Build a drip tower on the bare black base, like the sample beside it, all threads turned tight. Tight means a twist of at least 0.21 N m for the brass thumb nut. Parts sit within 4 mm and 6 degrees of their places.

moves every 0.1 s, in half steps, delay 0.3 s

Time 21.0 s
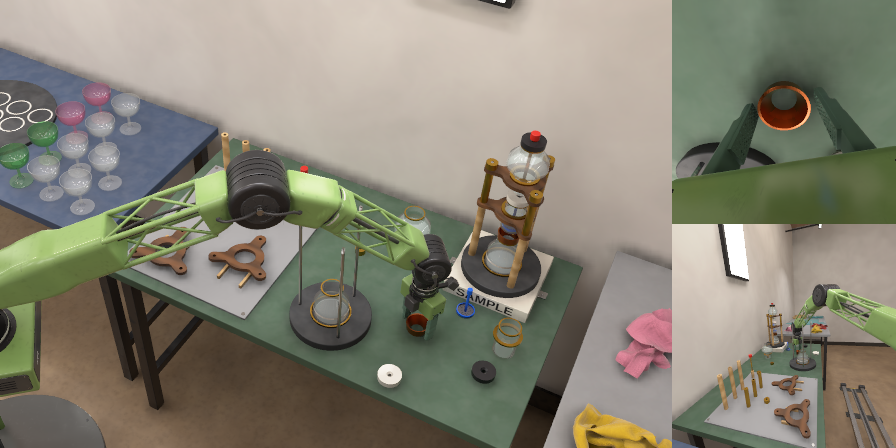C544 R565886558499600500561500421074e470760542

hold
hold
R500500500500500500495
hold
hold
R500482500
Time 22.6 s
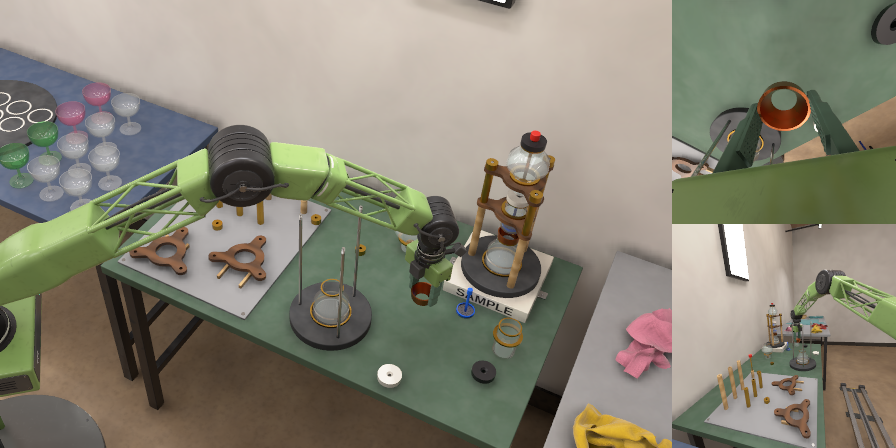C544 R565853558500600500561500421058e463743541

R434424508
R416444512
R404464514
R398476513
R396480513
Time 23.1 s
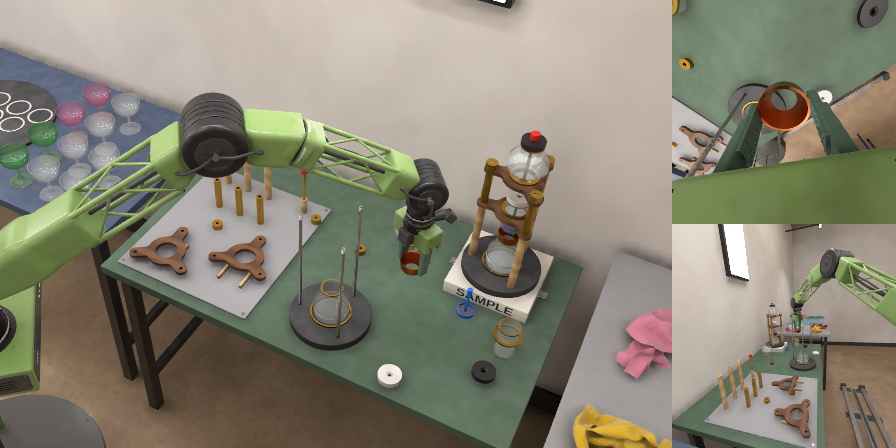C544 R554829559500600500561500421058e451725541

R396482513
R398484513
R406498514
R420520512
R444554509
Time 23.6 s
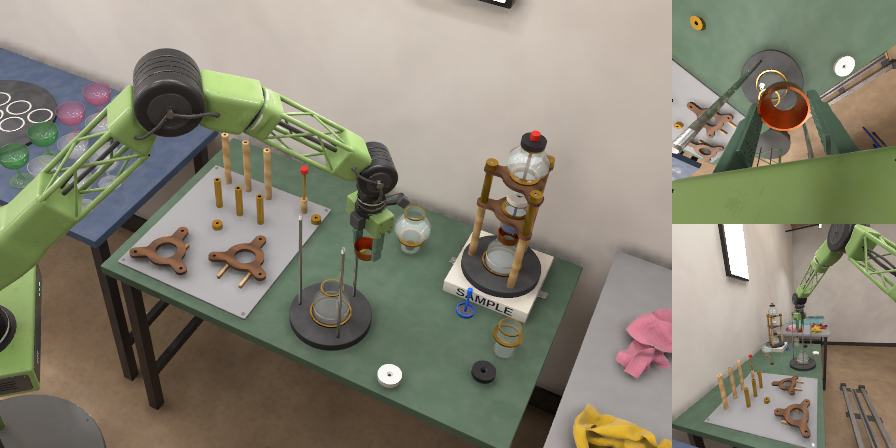C544 R527823563500600500561500421058e432702542

R468580505
R488596502
R498594500
R500576498
R500552500
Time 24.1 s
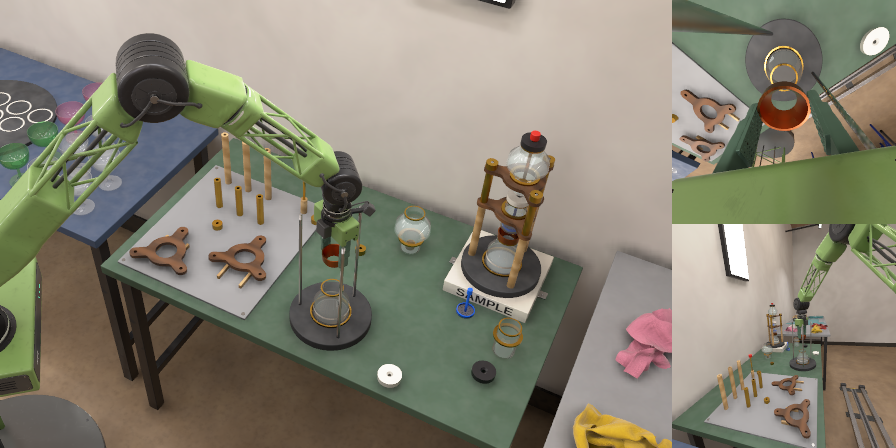C544 R511836566499600500561500421058e425696544

R500524500
hold
hold
hold
hold
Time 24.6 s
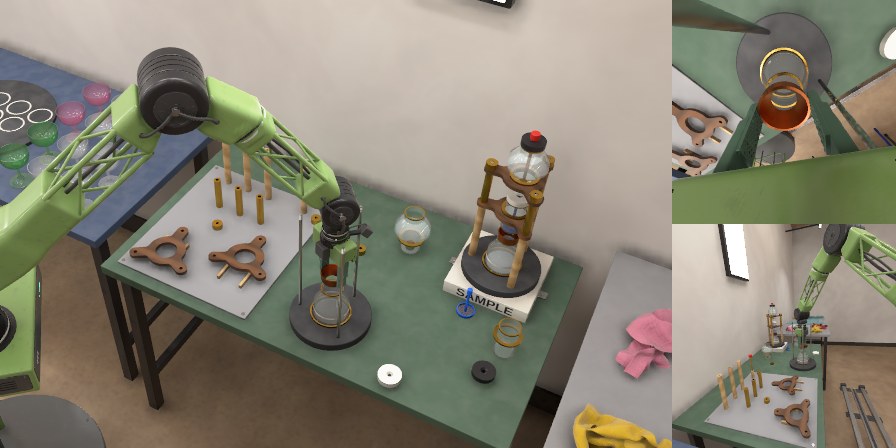C544 R511851566499600500561500421058e433704546

R500516500
R502534500
R502536500
R500526500
R500520500
R500520500
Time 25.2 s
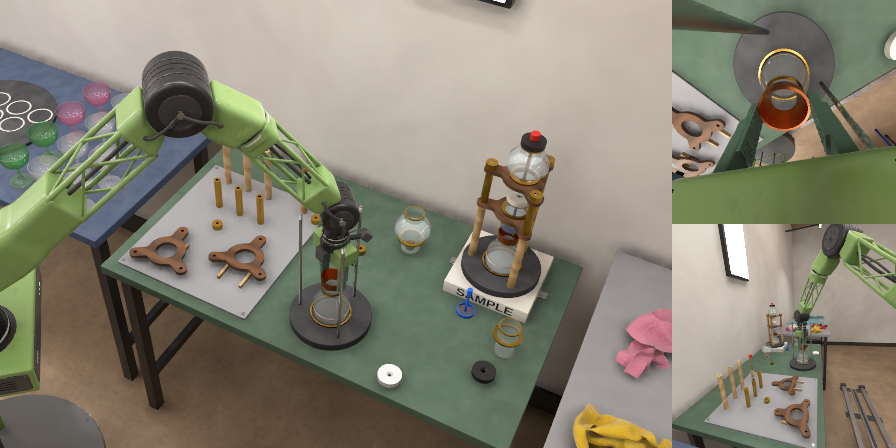C544 R511856566499600500561501421058e436707547

R500512500
hold
hold
R500504500500500500515
hold
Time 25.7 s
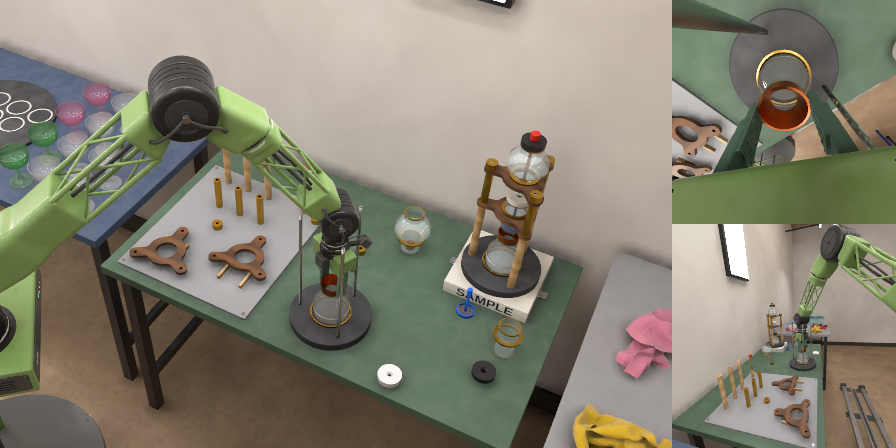C544 R511859566499600500561501421058e437709547

hold
hold
hold
hold
hold
hold
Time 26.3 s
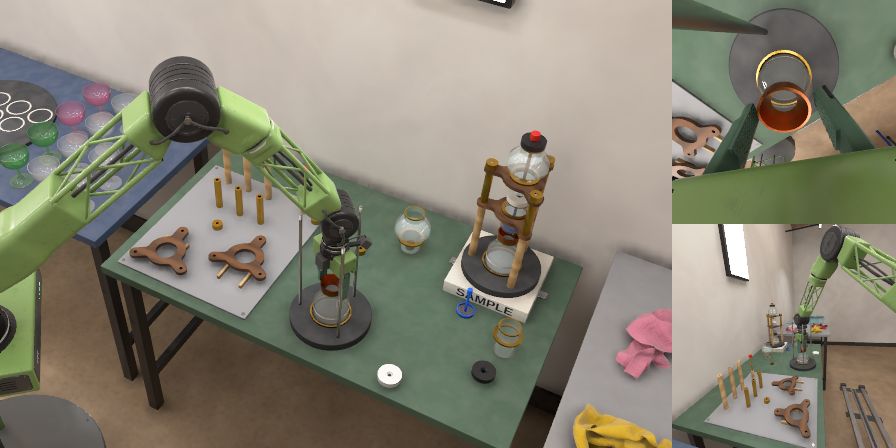C544 R511860566499600500561501421073e437710548

R500482500
R500462500
R500442500
R500430500500500500469
R500414500
R500408500
R500408500
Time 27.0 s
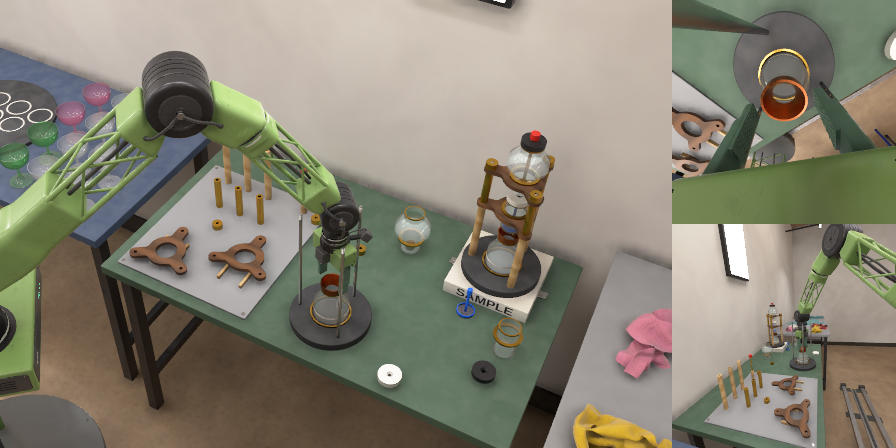C544 R511851566499600500561500421073e432703546

R500416500
R500434500
R500456500
R500480500
R500494500
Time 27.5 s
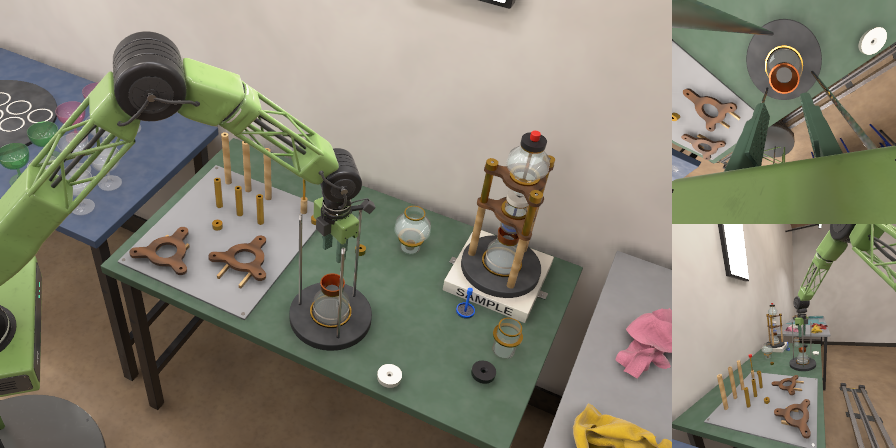C544 R511827566500600500561500421042e421693544

hold
hold
B499501501
B494505507
B485513519
B475523532
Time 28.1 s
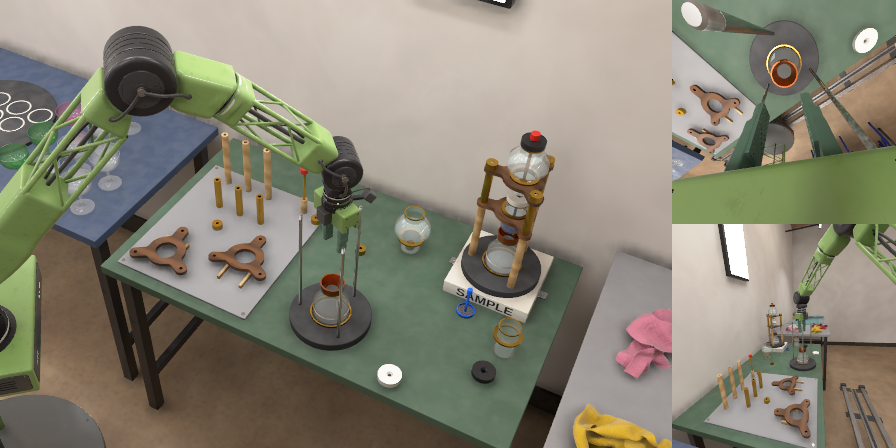C544 R511823566499600500561501421042e420692543

B466533544
B461540552
B459544556
B461545556
B465544552
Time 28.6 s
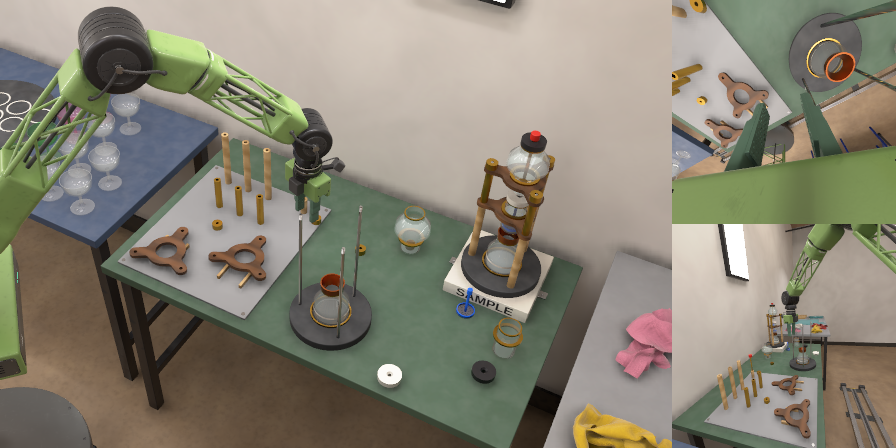C544 R485823602499600500571501429042e398692568

B472539545
B480531535
B488520523
hold
hold
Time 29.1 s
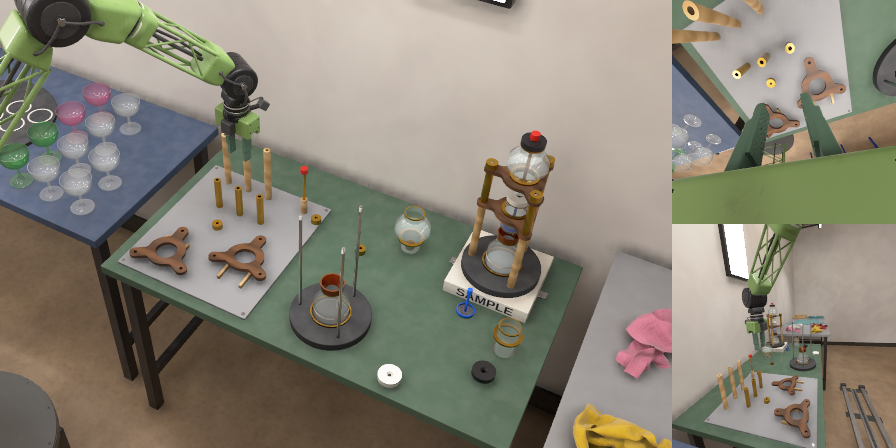C544 R442823650500600500582500443042e363692601

hold
hold
hold
hold
R500486502498498500500
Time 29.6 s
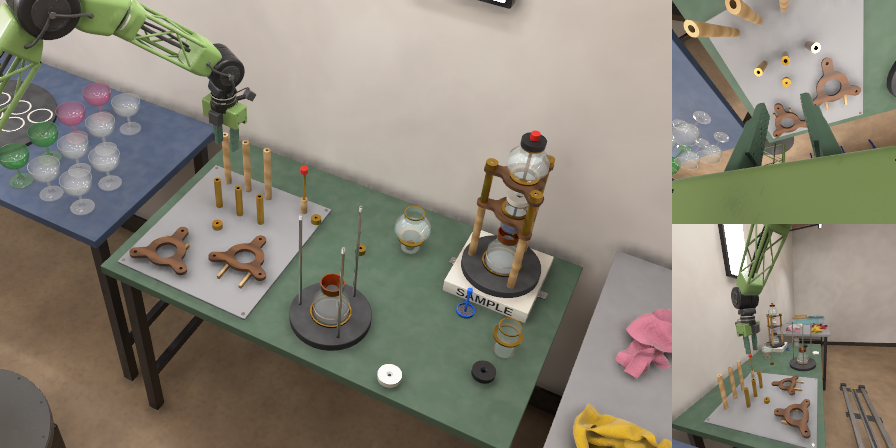C544 R439823654499600500583500444042e360692604

R498474506494496500500
R496478514488490502500
R495496520482484504500
R493512526478480503500
R493520528476478503500
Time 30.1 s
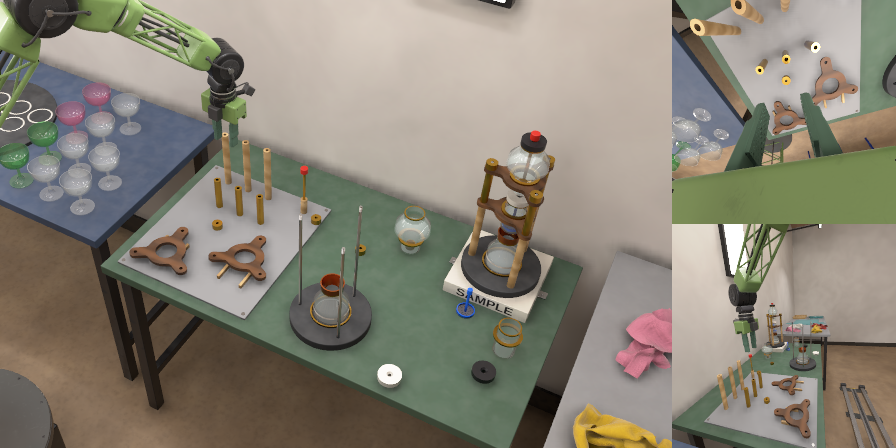C544 R438819655499600497584499446042e359692604

R493524532474476503500
R493526532472476503500
R493524532472476503500
R495524530474476503500
R495524530474476503500
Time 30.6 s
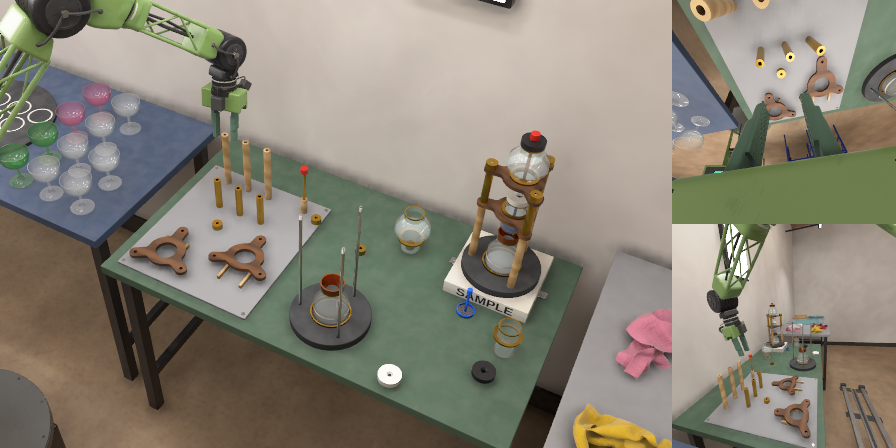C544 R437823662499597475593492465042e360699616

R493522530474476503500
R495524532472476503500
R495522532472476503500
R497522534474476503500
R497520532474476503500
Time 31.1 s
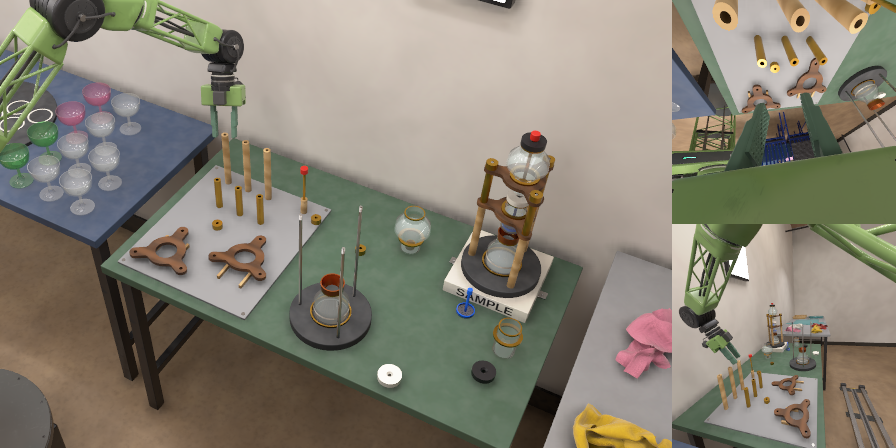C544 R435830670504588452599490489042e362711632

R497522532474476503500
R495522534474476503500
R497520534474476501500
R497518530476478501500
R499514524480482501500
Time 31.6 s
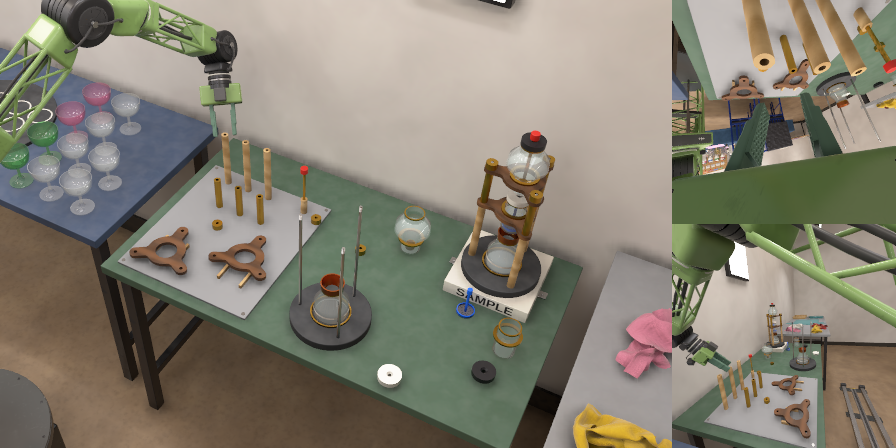C544 R434836679514574434599494514042e361724648

R500508516486488502500
R500506508
R500502502498498500500
hold
hold
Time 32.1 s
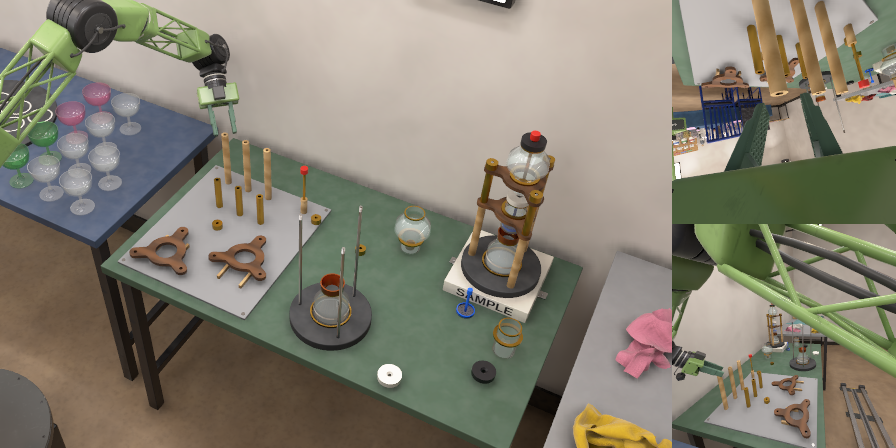C544 R434839686524562425595500530042e359734659

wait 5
R502500498
hold
R500500500
hold
R500508500500500500492
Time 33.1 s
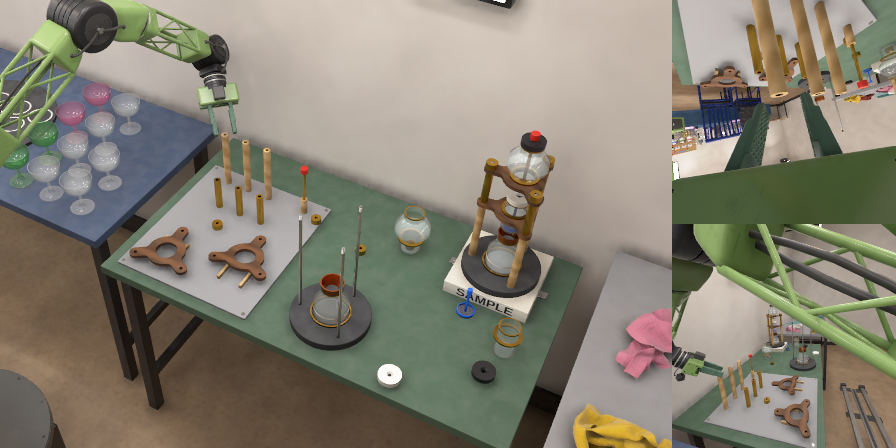C544 R434839686524561425595500530042e359735659

R500524500
R500538500500500502500
R500544502
R500540500
R500532500
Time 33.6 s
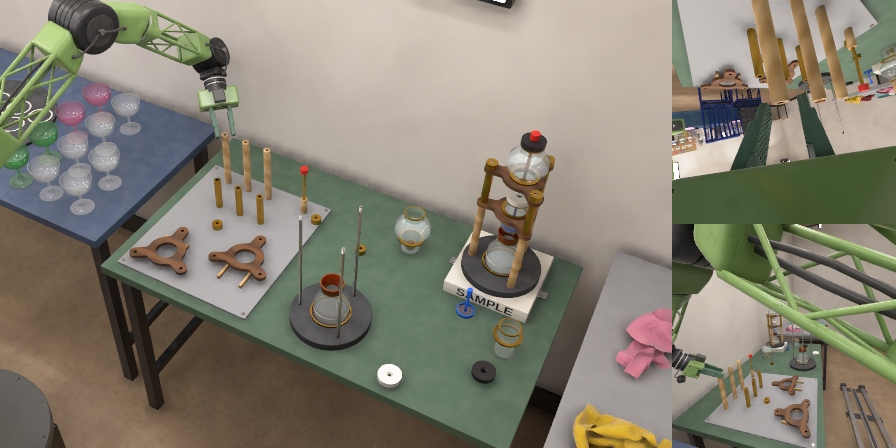C544 R434844686524561425595500530034e360738660

R500520500
hold
hold
R500498500500500500477
hold
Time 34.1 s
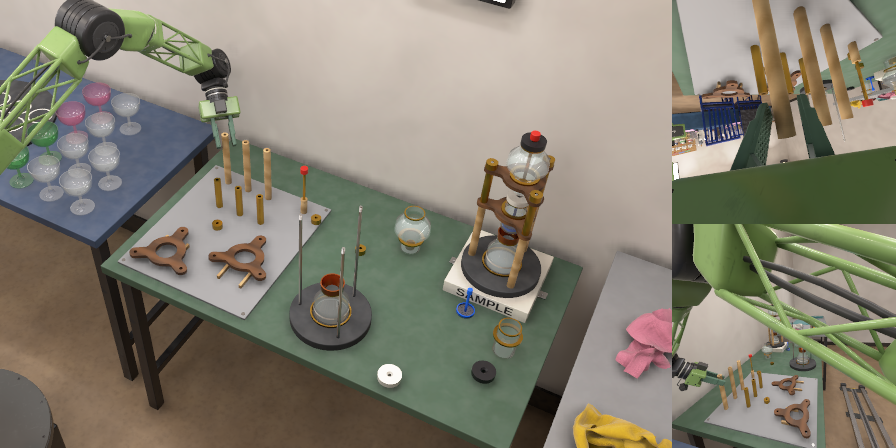C544 R434851686523562425595501530034e361742662

hold
hold
hold
hold
hold
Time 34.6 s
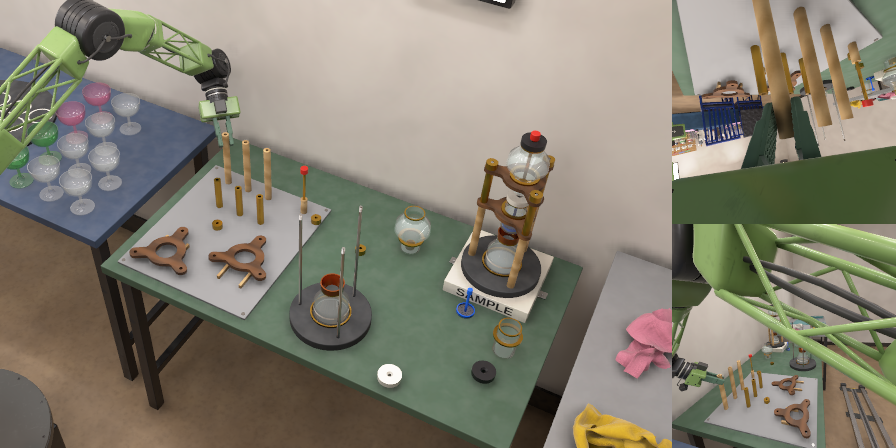C544 R434851686523562425595501530019e361742662

hold
R500482500
R500464500
R500448498
R502446494
R513440472
R523434449
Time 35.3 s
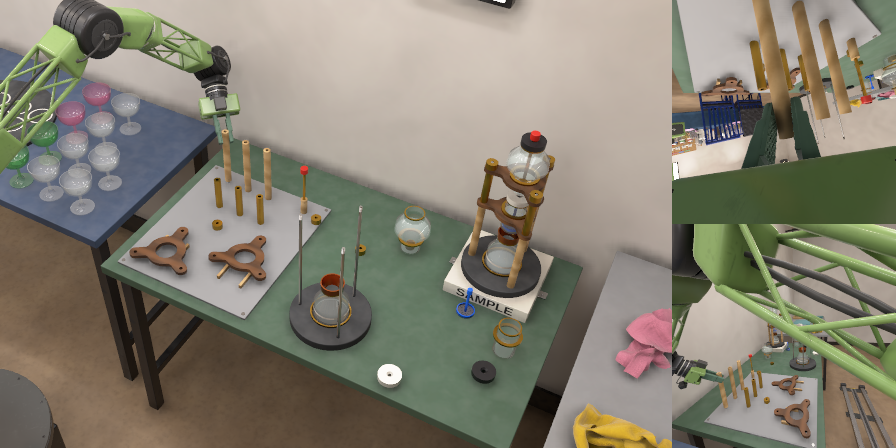C544 R434847686524562425595501530019e361739661

R532438429
R536442419
R538442413
R538442413
R536442415500500498500
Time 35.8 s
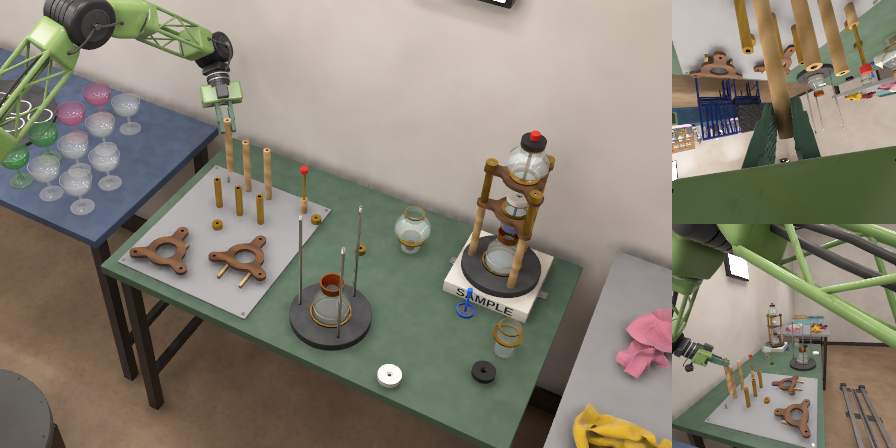C544 R438831676523562425595501530019e360727652

R538444415
R538442413
R538444413
R536444415
R538442415
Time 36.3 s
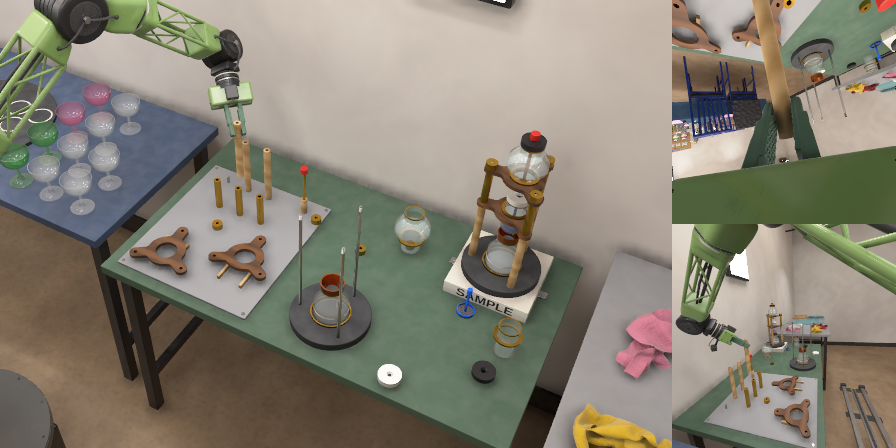C544 R450814650524562425595500530019e363711631

R538442413
R538444413
R538444415
R538442415
R538442415500500498500
